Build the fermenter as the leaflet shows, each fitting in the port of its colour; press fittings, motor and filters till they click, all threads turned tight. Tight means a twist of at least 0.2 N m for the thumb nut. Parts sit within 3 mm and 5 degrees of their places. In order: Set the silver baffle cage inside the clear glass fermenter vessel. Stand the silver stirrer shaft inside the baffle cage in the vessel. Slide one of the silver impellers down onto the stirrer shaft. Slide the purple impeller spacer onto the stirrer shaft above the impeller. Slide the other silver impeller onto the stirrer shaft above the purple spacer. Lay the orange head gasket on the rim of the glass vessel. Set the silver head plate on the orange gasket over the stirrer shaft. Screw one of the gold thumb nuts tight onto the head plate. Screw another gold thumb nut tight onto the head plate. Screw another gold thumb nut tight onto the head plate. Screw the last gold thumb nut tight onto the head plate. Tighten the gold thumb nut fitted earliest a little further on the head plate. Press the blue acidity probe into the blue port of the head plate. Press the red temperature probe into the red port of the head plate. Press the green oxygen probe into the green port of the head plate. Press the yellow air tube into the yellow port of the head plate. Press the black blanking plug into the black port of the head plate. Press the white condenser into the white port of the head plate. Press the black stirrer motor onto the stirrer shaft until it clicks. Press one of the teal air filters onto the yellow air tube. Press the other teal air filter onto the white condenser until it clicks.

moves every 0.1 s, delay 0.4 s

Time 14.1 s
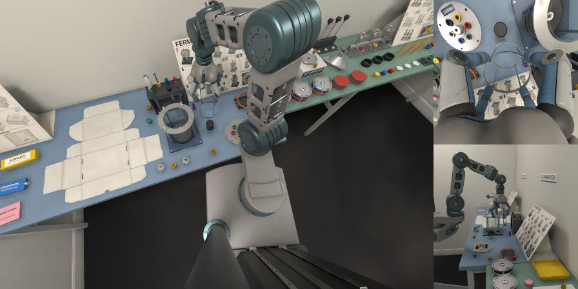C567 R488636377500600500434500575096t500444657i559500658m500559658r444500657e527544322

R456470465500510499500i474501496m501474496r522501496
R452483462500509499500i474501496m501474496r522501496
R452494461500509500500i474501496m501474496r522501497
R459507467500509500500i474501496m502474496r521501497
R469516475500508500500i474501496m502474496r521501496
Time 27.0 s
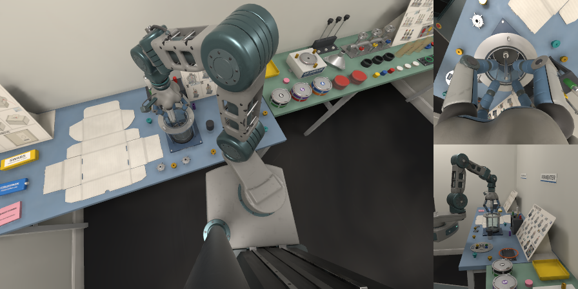C567 R454639349500600500475500597051t500465657i534500657m500534658r466500658e509544313

R490469478500496500500
R481477461500492499500
R474493449500489499500
R472508445500486500500
R474518445500485500500
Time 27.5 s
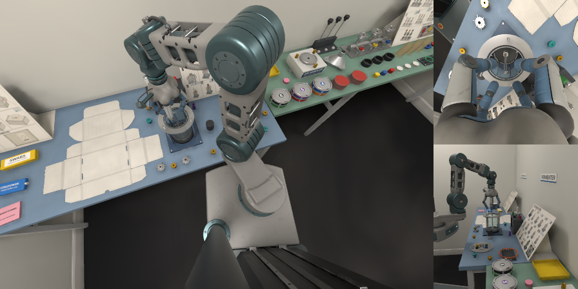C567 R453631347500600500474500597054t500463657i537500657m500536657r463500658e510544311

R475524447499485500500
R477534453499485500500
R480543460499484500500
R486551472500484501500
R492555483500485501500
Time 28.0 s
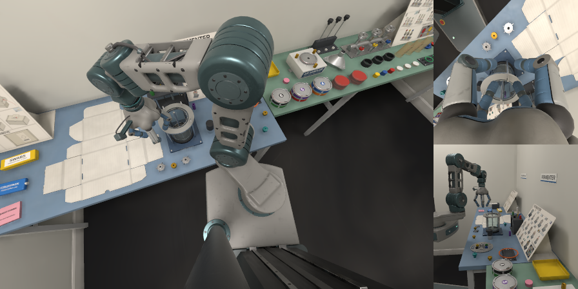C567 R440632320500600501453500588054t500463657i537500657m500536657r463500658e507543303

R498552493499486501500
R500546498499487501500
R501537501500491501500
R501528502500494501500
R501515501
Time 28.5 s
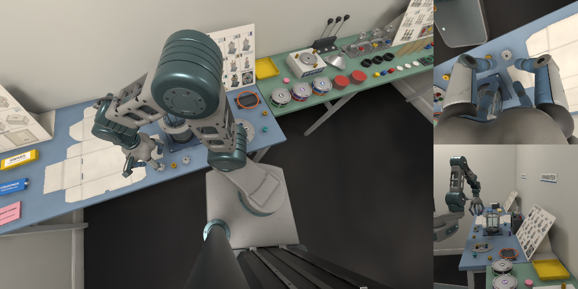C567 R433657304501600501430500572054t500463657i537500657m500536657r463500658e490546300

R500505501
R500500500500500500500
hold
R500502500
R500513500
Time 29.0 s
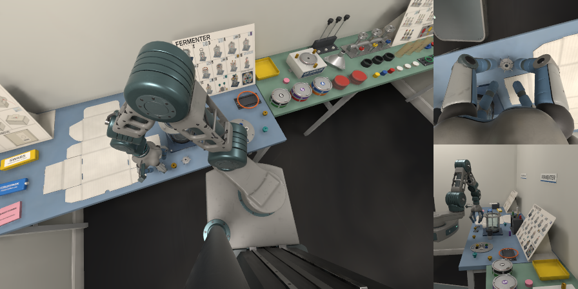C567 R433672304500600500422500563054t500463657i537500657m500536657r463500658e478551301

R499526499
R499529499
R500525500
R501514500
hold
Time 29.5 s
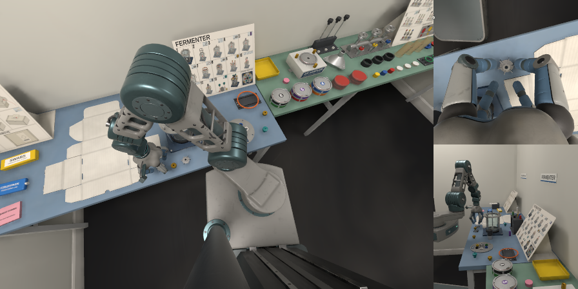C567 R433676304500600500422500563054t500463657i537500657m500536657r463500658e476552301

hold
hold
hold
Rt500504500i495500500m500495500r505500500
hold
Rt500504500i495500500m500495500r505500500
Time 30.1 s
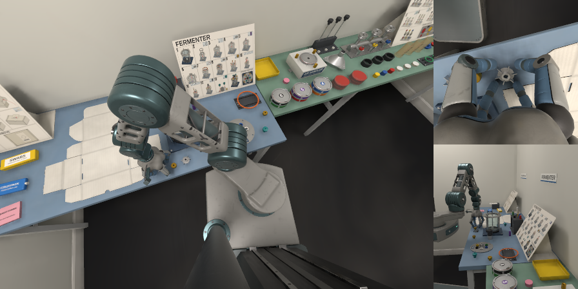C567 R432684304500600500422500563054t500463657i537500657m500536657r463500658e468557301

Rt500504500i496500500m500496500r504500500
Rt500502500i496500499m500496499r504500499
Rt500503499i496500498m500495498r505500498
Rt500504498i495500498m500492497r506500498
Rm500493498
Rt500504499
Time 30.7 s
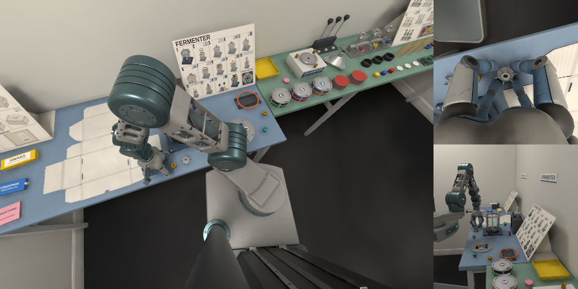C567 R432684304500600500422500563045t500468658i531500657m500532658r469500658e468557301

hold
hold
Ri503500501r499500500
hold
Ri503500501
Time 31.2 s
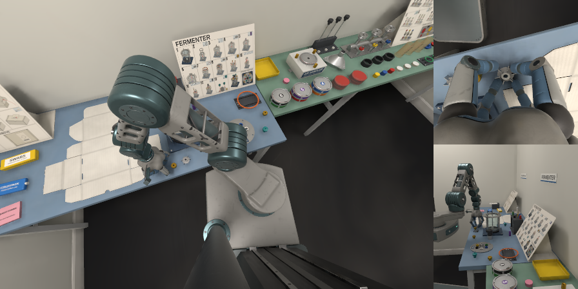C567 R432684304500600500422500563044t500468657i526500656m500531657r475500656e468557301

Ri502500501r499500500
Ri502500501
Rr499500500
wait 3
R500498500
R500495500
R500493500
R500492500
hold
R501498500
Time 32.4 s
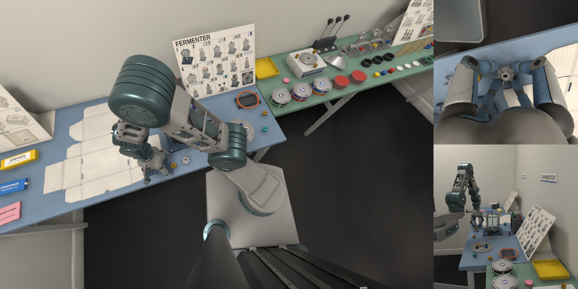C567 R432684304500600500422500563044t500468657i530500657m500531658r473500656e468556301

hold
hold
R500482500500498500500
R499464501500497500500
R500451501500497500500
R501447503500497500500
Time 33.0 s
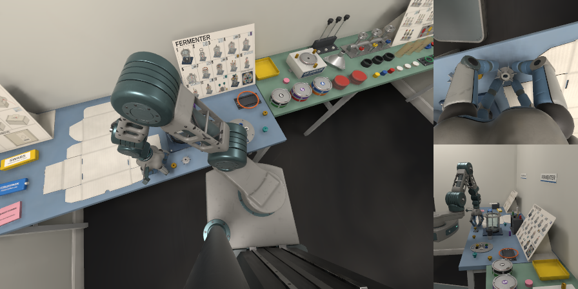C567 R433681304500600500422500563044t500468657i530500657m500531658r473500656e470555301

R504445507500496500500
R507446513500496500500
R510449521500496499500
R513453527500496499500
R516458533500496499500
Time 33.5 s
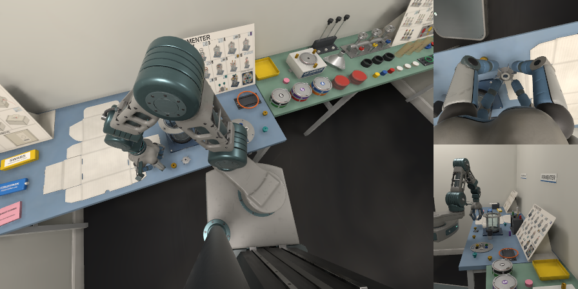C567 R433663304500600500419500559044t500468657i530500657m500531658r473500656e484548301

R519462538500496499500
R520466542500496499500
R520468543500496500500
R521469543500496500500
R521471543500496500500
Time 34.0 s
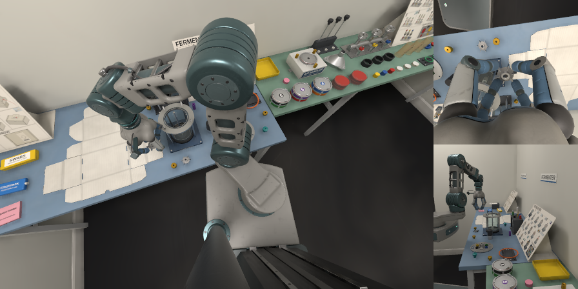C567 R438637316500600500415500553044t500468657i530500657m500531658r473500656e504544303

R521479541500496499500
R519489537500496499500
R512504525
R505516512501499500500
R501514503
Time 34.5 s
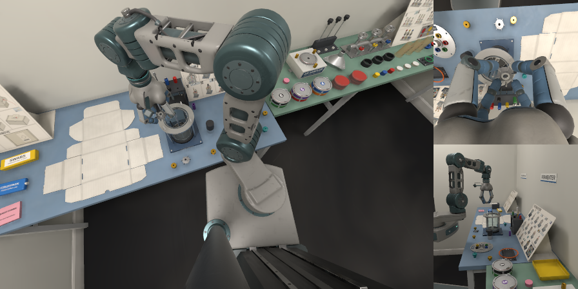C567 R449620338499600500411500546044t500468657i530500657m500531658r473500656e514543308

hold
hold
R500500500
R500502500
R500510500
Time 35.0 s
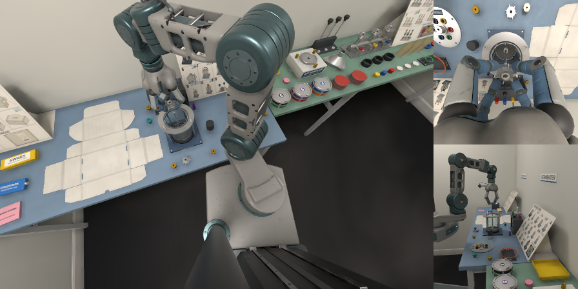C567 R454622349500600500409500542044t500468657i530500657m500531658r473500656e515544312

R500519500
R500524500
R500523500
R500519500
R500514500
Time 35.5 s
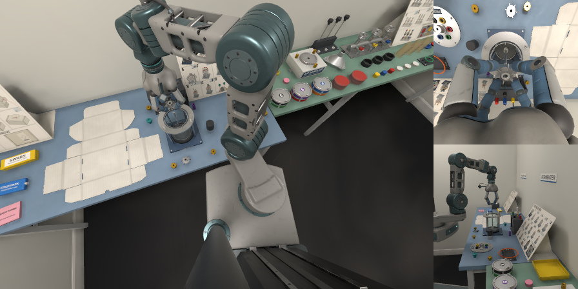C567 R454624349500600500410500543044t500468657i530500657m500531658r473500656e514544312

R500507500
hold
hold
R500510500
R500520500
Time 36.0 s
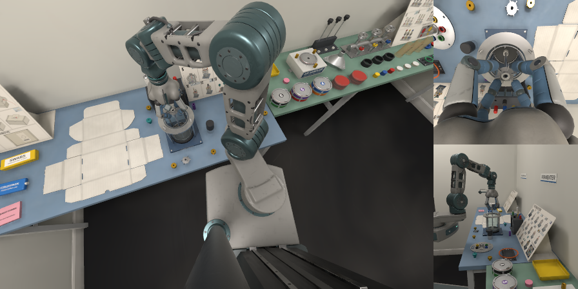C567 R454635349500600500410500543044t500468657i530500657m500531658r473500656e512544314

R501525500
R501525500
R501522500
R500517500
R500510500
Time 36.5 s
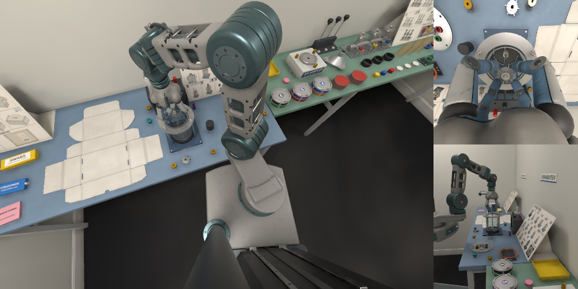C567 R454639349500600500410500543044t500468657i530500657m500531658r473500656e510544315

hold
hold
hold
Rt500503499m500495498r499500499
Rt500501500m500498500r499500500
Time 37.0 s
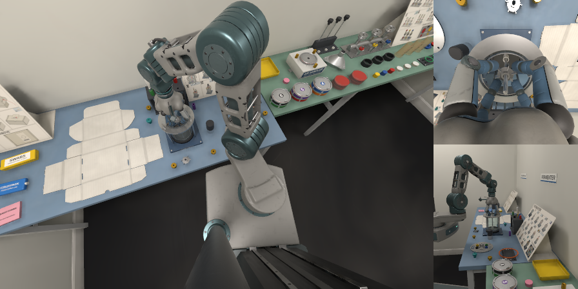C567 R454650349500600500410500543044t500468657i530500657m500531658r473500656e506546317

Rt500499500i501500500m500501500
Rt500497500i503500500m500503500r498500501
hold
Rr498500500
R501497500
R501485500
R500470500t500501500i501500500m500501500r498500500
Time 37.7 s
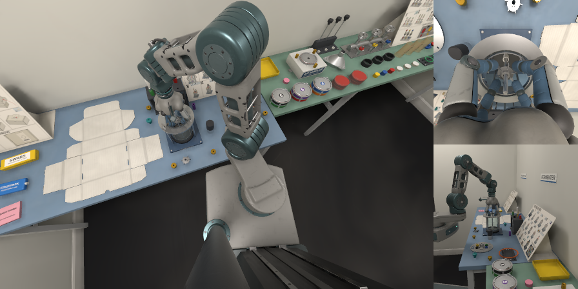C567 R454650349500600500410500543048t500466657i531500657m500533658r472500656e506546318

R500462500t500501500i502500500r497500501
R500464500r496500501
R500477500r497500501
hold
hold
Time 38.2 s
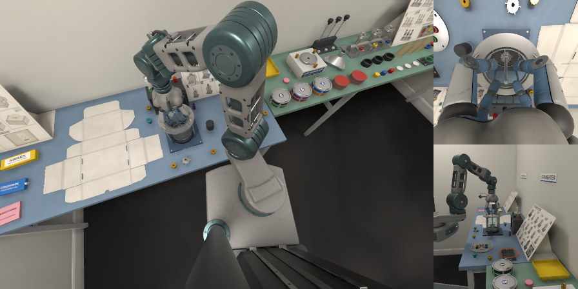C567 R454641349500600500410500543050t500465657i533500657m500534658r470500656e509545316

hold
hold
R502487507500493500500t500505500i495500500m500495500r504500500
R505475518500485500500
R511480535499479500500t500505500m500495500
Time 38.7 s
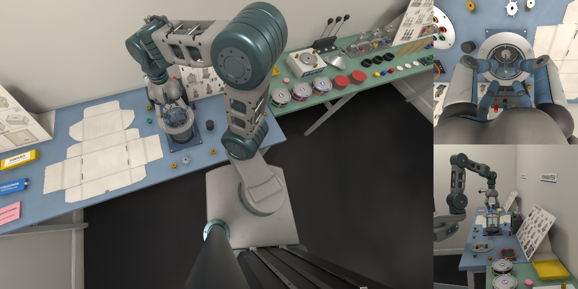C567 R454633349500600500410500543050t500466657i534500657m500534658r467500657e512544313

R516495550499475500500t500504500i495500500m500495500r504500500
R517509558500473500500t500503500m500496500r504500501
R518519557500473500500t500501500i499500500m500498499r501500500
R516530552501475500500t500504499i495500498m500494498r505500498
R514539546501476500500t500502499i498500499m500497499r503500499
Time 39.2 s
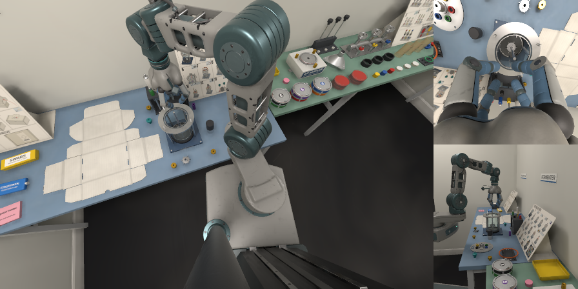C567 R457626360500600500402500521039t500471657i530500657m500530658r470500657e513544316

R511548534501475500500t500503499i495500499m500495499r505500499
R507553522501476501500
R503551511501484501500t500498501i501500501m500503501r498500501
R501546504
R500537500i503500501
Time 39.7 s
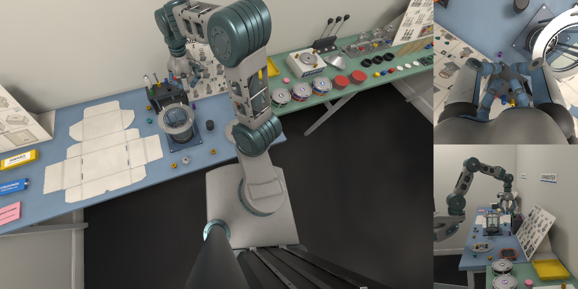C567 R465640387501600499404500474029t500476656i525500656m500524656r475500656e510551334

R500527499
R501514499
R500505499
R500500500
hold
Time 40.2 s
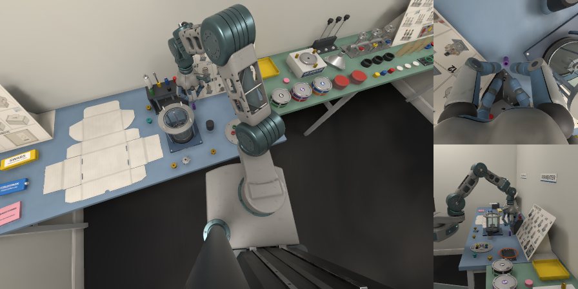C567 R467664391500600499410500456032t500474657i525500657m500525657r475500657e505559345

R500502500
R500514500
R500526499
R500530499
R500525500
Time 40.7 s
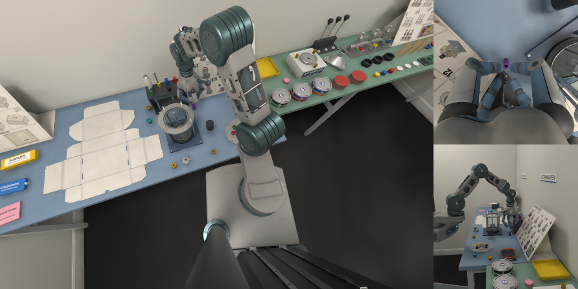C567 R467666391500600500410500456033t500474657i526500657m500526657r474500657e504560346

R500514500
R500505500
hold
hold
Rt500505500i496500500m500496500r504500500
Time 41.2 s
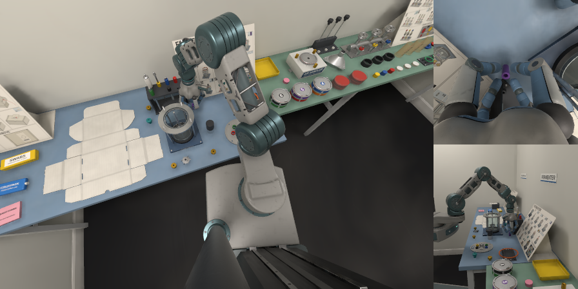C567 R467678391500600500410500456033t500474657i526500657m500526657r474500657e501565349

hold
Rt500505500i496500500m500496500r504500500
Rt500505500i496500500m500496500r504500500
Rt500505500i496500500m500496500r504500500
Rt500505500i496500500m500496500r504500500
Rt500505500i496500500m500496500r504500500
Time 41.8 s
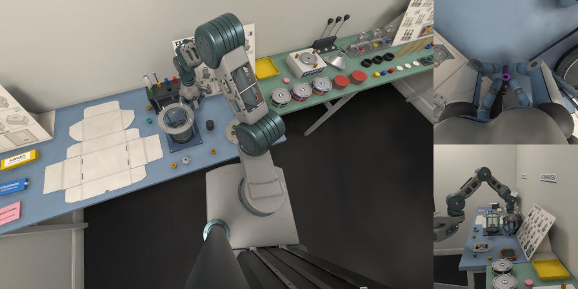C567 R466679391500600500410500456027t500478657i523500657m500523657r477500657e501565350

Rt500505500i496500500m500496500r504500500
Rt500500499i496500500m500501500r504500500
Rt500502499i499500499m500498499r501500499
Rt500505497i495500497m500493496r505500497
Rt500508497i491500495m500489495r509500495
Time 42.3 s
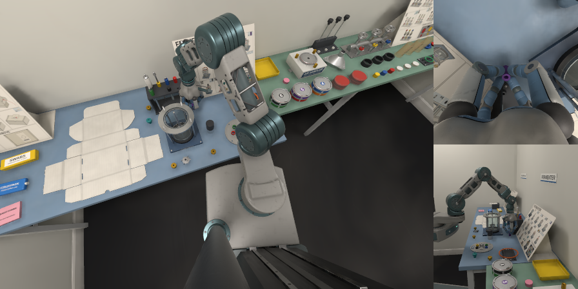C567 R467679391500600500410500456015t500484658i518500657m500518657r482500657e501565350

R500497500t500507497
R500483500
R500467500
R500451500
R500442499500499500500
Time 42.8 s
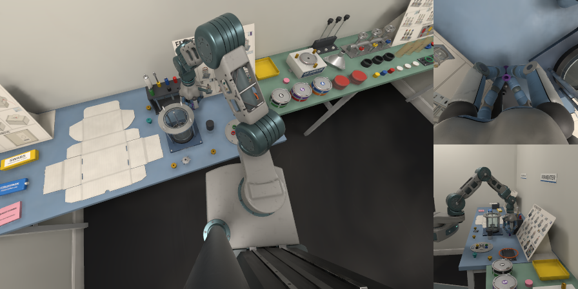C567 R467679391500600500410500456012t500486657i516500657m500518657r484500657e501565350

R498439494500495500500
R496439487500490499500
R493442477499485499500
R490447469499482500500
R487454460499480500500
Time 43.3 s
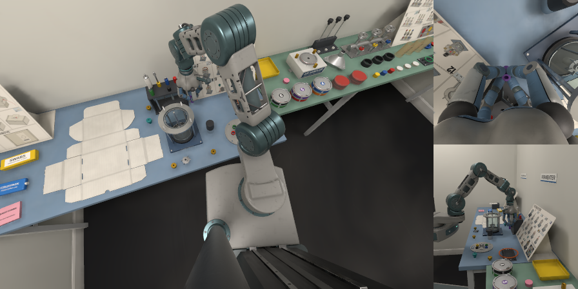C567 R467660391500600500410500456012t500486657i516500657m500517657r484500657e506557343

R486461453499480499500
R484467450500480499500
R484471450500480500500
R486477453499481500500
R489485460499484499500
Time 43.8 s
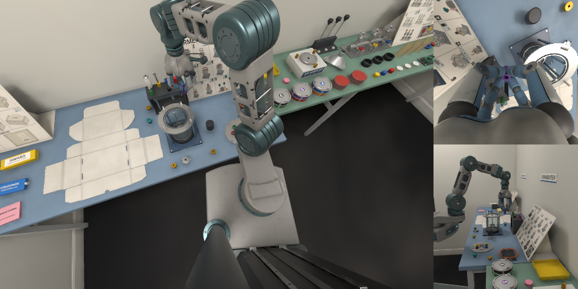C567 R463631377499600500425500434012t500486657i516500657m500517657r484500657e513548329

R492500473499488499500
R495512486499492500500
R498511495
hold
hold
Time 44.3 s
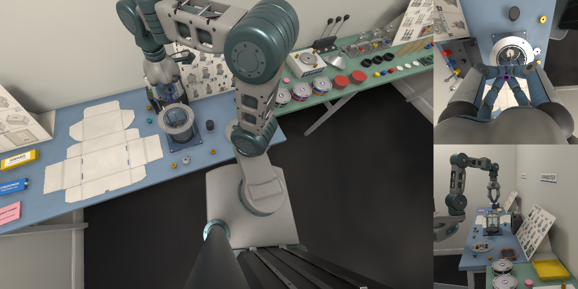C567 R456617353500600501451501413012t500486657i516500657m500517657r484500657e518544317

hold
R501511502
R501521502
R501523501
R500517500
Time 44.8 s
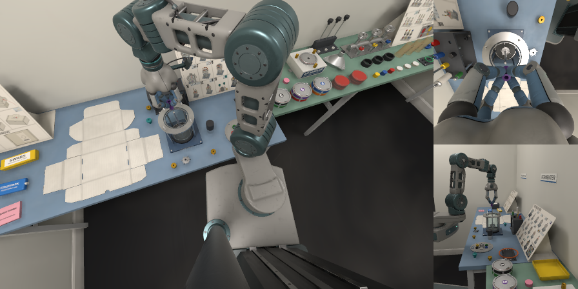C567 R455621349500600500457500409012t500486657i516500657m500517657r484500657e518544316

R500508500
hold
R500500500
R500500500
R500502500
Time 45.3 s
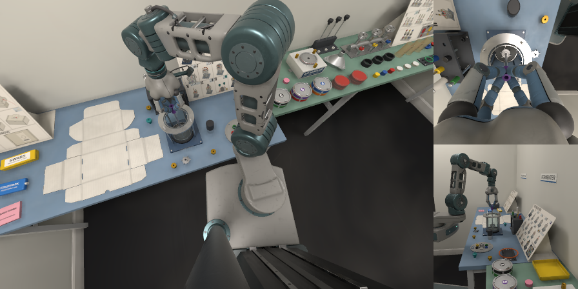C567 R455629350500600500457500410012t500486657i516500657m500517657r484500657e516545317

R500511500
R500522500
R500528500
R500529500
R500529500
R500529500
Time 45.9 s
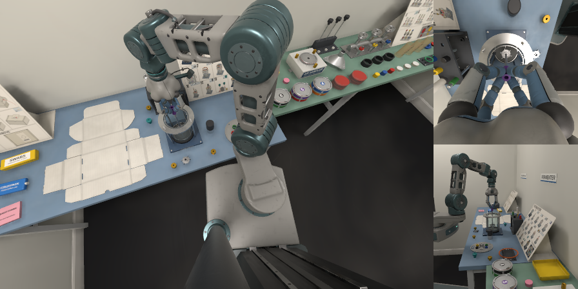C567 R455631350500600500457500410012t500486657i516500657m500517657r484500657e516545318

R500526500
R500521499
R500511499
R500503500
hold
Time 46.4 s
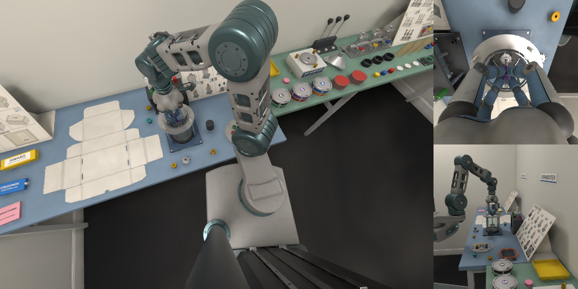C567 R454647350500600500457500410012t500486657i516500657m500517657r484500657e510547321

hold
hold
Rt500503499i496500498m500495498r504500498
Rt500499500i500500499m500501500r500500501
Rt500498500i502500500m500502500r498500500
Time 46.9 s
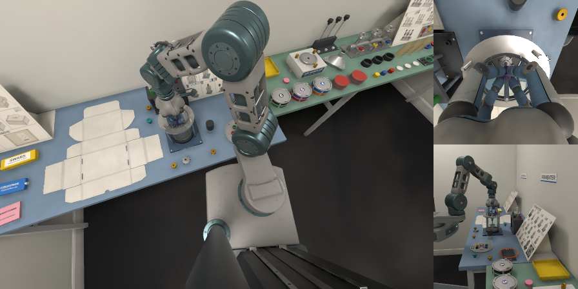C567 R454652350500600500457500410012t500486657i516500657m500517657r484500657e508548322

Rt500496500i504500500m500504500r496500500
Rt500492499i506500500m500506499r494500499
Rt500493500m500504500r495500500
Rt500496500i503500500m500501500r498500500
Ri501500501
hold
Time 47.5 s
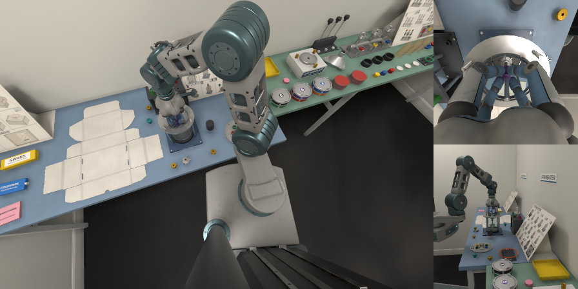C567 R454652350500600500457500410017t500484658i518500657m500520657r482500657e508548322

hold
R500490500
R500473500
R500459500r499500501
R500455500
R500465500
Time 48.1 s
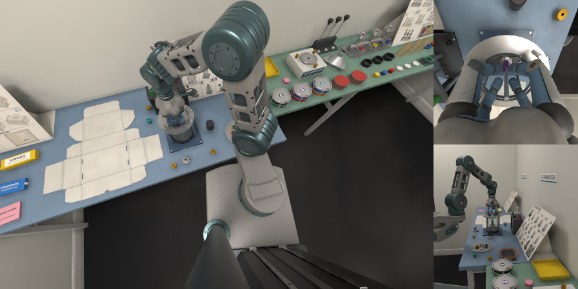C567 R454652349500600500457500410026t500478657i523500658m500523657r478500657e508548322

R500483500
R500496500
hold
hold
R501485494500499500500t500488501i512500500m500512501r488500500
